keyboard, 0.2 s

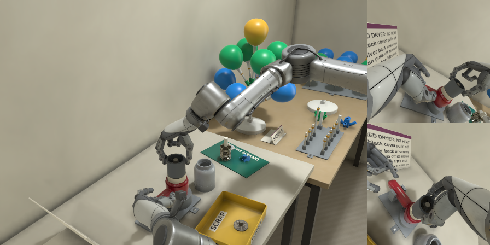R -46 565 835, 0 100 0, -97 0 25, 50, tips 13 17 134, 26 84 135, 6 83 135, -11 43 69. L -86 584 703, 27 34 90, 96 0 -29, 30, tips 13 -19 134, 16 -82 135, 7 -47 81, -11 -43 72. Base. Camera 735, -2 46 89, 100 4 0

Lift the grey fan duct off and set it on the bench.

R> a1 r22 x15 thumb 0 2 0 index 0 -2 0 middle 0 -2 -1 ring 0 0 -3
